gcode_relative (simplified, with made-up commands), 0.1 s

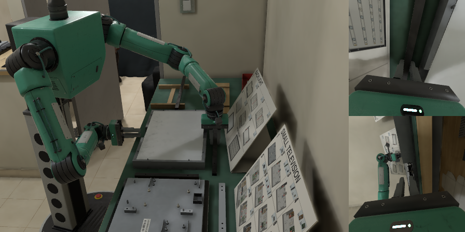R 336 23 34, 97 26 0, 0 0 -100, 14. L 675 74 15, 1 0 -100, -97 -24 -1, 17. Base. Camera 1009 -1196 814, -33 83 -46, 94 35 -5

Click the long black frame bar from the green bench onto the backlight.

T2 G91 G1 X-0.1 Y0.5 Z0.6 A0.0 B0.0 C0.0 S0.0
